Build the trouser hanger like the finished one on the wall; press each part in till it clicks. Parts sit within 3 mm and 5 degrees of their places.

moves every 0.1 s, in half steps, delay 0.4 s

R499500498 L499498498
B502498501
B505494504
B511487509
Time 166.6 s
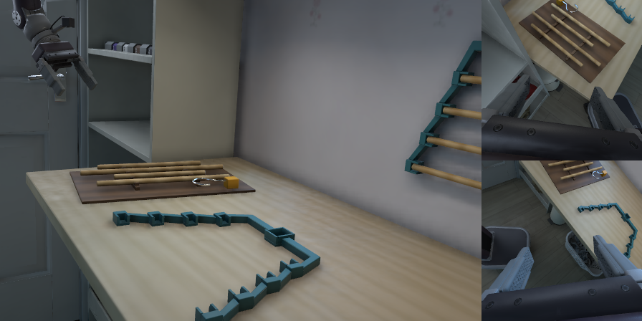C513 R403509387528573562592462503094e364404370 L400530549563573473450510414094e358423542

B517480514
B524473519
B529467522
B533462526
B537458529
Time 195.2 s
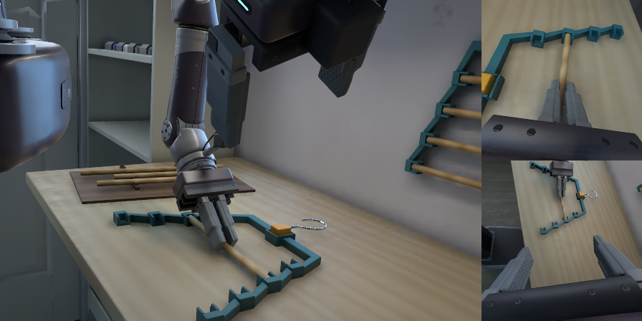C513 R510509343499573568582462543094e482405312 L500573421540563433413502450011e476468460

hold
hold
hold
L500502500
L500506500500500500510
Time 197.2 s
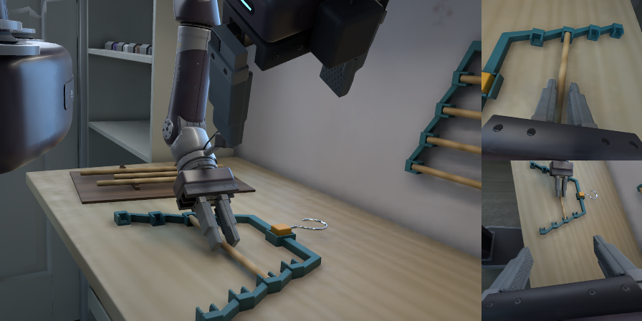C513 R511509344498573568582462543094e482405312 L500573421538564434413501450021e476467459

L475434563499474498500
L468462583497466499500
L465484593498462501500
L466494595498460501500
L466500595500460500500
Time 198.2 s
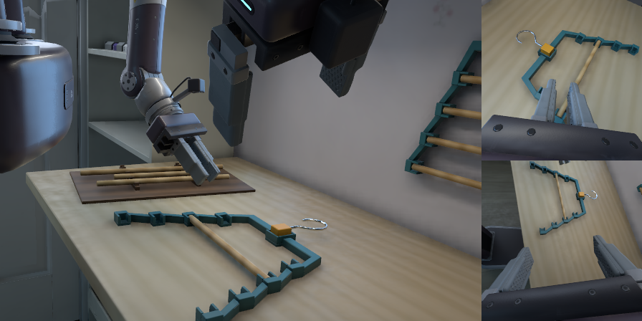C513 R511509344498573568582462543094e482405312 L489554454564564458445501417024e449449475

L462502596502460499500
L462500596503460501500
L462500596501460502500
L460500597500460500500
L460502597500460500500
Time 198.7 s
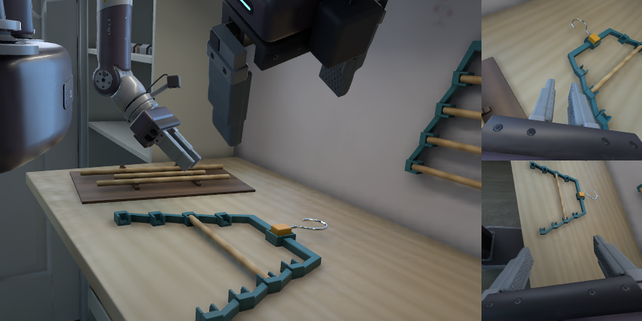C513 R511509344498573568582462543094e482405312 L479554479575564482477500403024e433449481

L458500598501460502503
L458500598501460502500
L458500596500460500500
L458502596502460499500
L460500591503462501500
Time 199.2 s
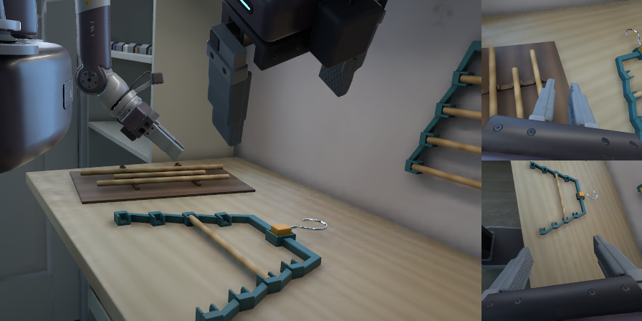C513 R510509344498573568582462543094e482405312 L470555501577564506508500400024e424451483

L475500557501474502500
L489498521
hold
hold
hold
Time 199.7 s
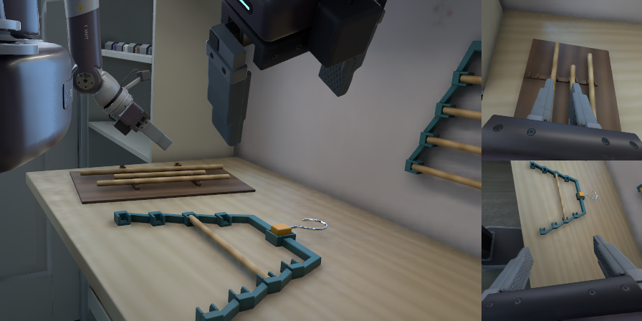C513 R510509344499573568582462543094e482405312 L460555526570564531541500409027e418453484

hold
hold
L501498497
hold
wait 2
L491536493
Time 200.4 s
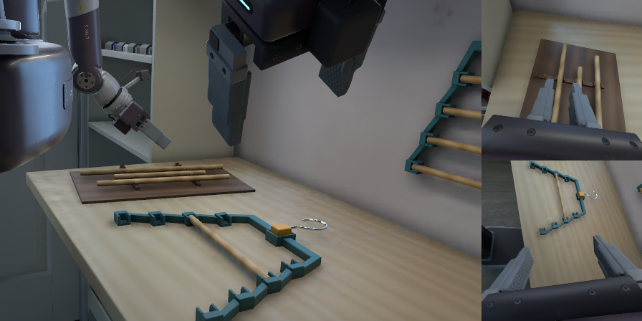C513 R510509344499573568582462543094e482405312 L460555526570564532542500409027e418453484

L481570490
L484576491
L492554497502500499500
L499528496
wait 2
L499496498500500500473
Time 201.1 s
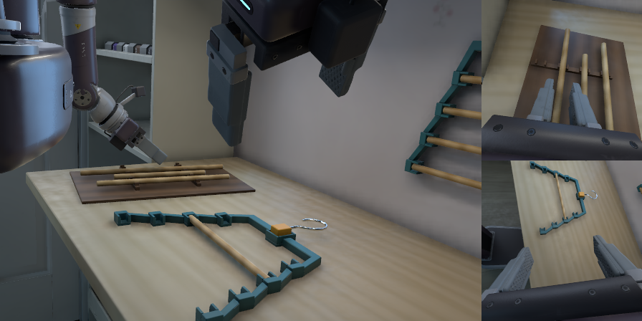C513 R510509344499573568582462543094e482405312 L457568525570564532542500409027e416466486

hold
hold
L499498498
hold
hold
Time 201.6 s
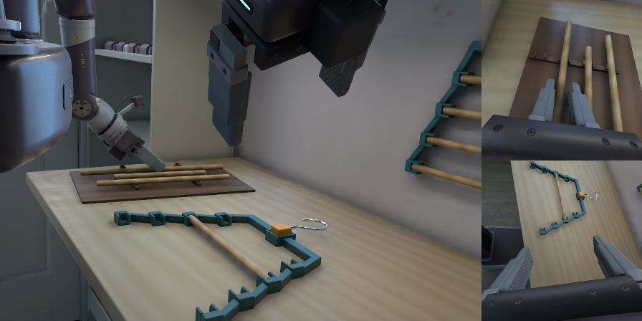C513 R511509344499573568582462543094e482405312 L457570525570564532542500409011e416467486

L499472498
L499446492500502500500
L506434466500512500500
L515442432500524500500
L520464409500532500500
Re498500501 L520484396499538498500e502478499
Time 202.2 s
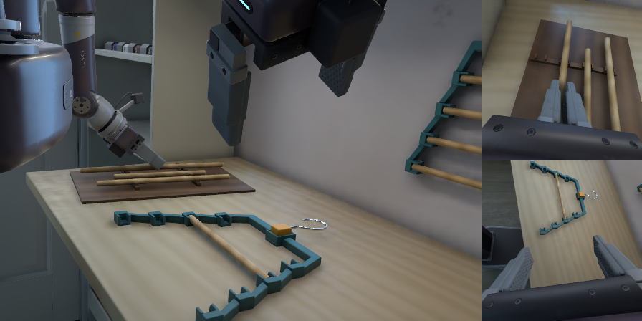C513 R510509344499573568582462543094e482405312 L457565525570564532542500409011e416462486

L520496391499540498500
L520500391499540498500
L521502389499540498500
L521500387500540500500
L519498388500540500500
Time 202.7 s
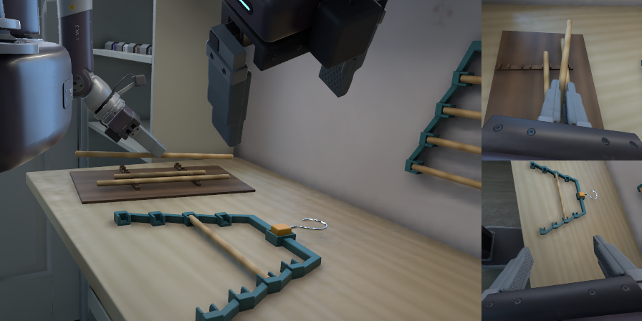C513 R510509344498573568582462543094e481405312 L461557503576564513516501401011e417452484

L518498390500540500500
L518498390499540498500
L517500388497540499500
L516500391500540500500
L516500391500540500500
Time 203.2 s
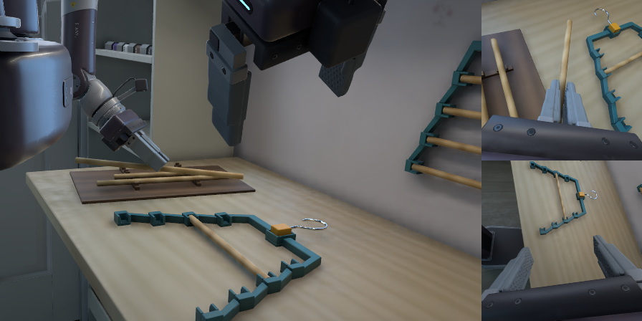C513 R511509344499573568582462543094e481405312 L466558478576564489485501401011e420452483

L516500391500538500500
L514500392499538498500
L512498392499540498500
L513498394500538500500
L513500394500538500500
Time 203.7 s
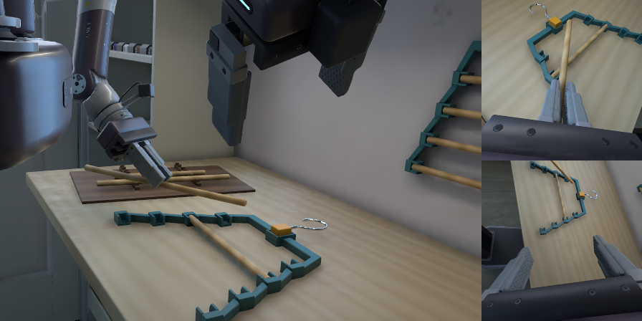C513 R511509344499573568582462543094e481405312 L471558450568564464453501412011e431453480

L511500395500538500500
L511500395500538500500
L509500402497536499500
L506498438497524499500
L501498476
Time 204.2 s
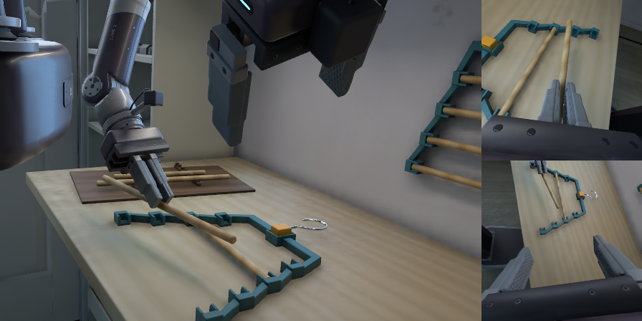C513 R511509344499573568582462543094e481405312 L474559423552564444426501433011e450455473

hold
hold
hold
hold
L500498500
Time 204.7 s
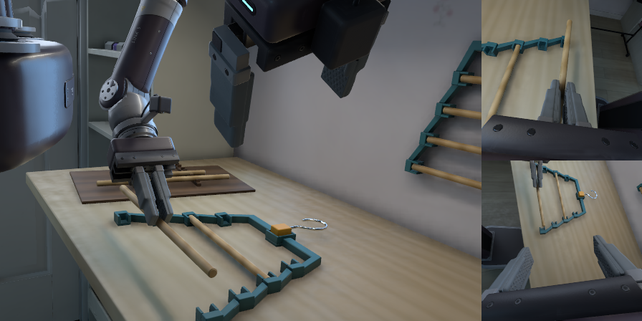C513 R511509344498573568582462543094e481405312 L476559407539564434413501450011e466456460

hold
L498498501
hold
L498500501
hold
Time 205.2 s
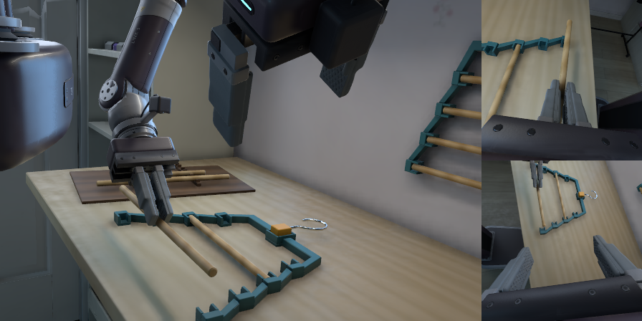C513 R511509344498573568582462543094e481405312 L476559407539564434414501450011e466456460

L496510501503500501500
L496530506505500502500
L494542507507500502500
L495538504505500502500
Re498500501 L496528501e514530509
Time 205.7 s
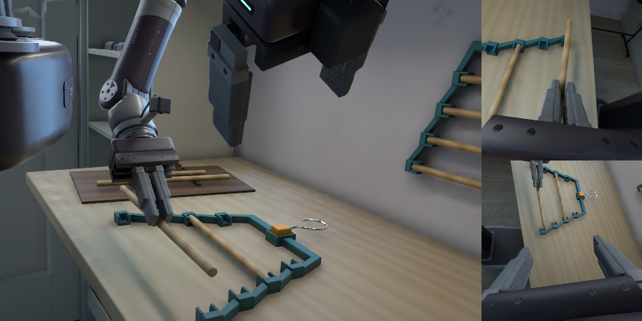C513 R511509344498573568582462543094e481405312 L476560407539564434414501450011e466457461

L500522500
L500518496
L502512493502500499500
L502510493
L500510496497500499500
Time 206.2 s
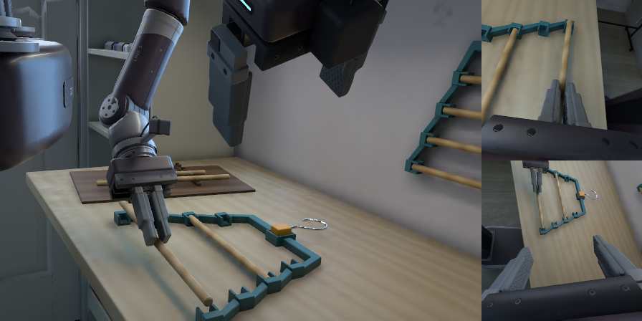C513 R511509344499573568582462543094e481405312 L476569408538567436413501450011e469465462

L499516498495500498500
L498522501497500497500
L498520501
L498518501500500500500
hold
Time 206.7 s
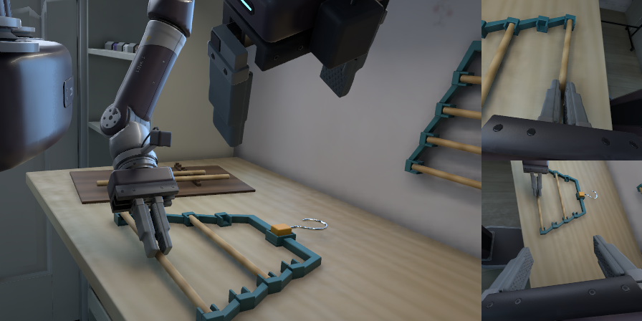C513 R511509344498573568582462543094e481405312 L477572407538566435413501450011e469470462

hold
hold
L498502501
L498492501
L498490501503500503500
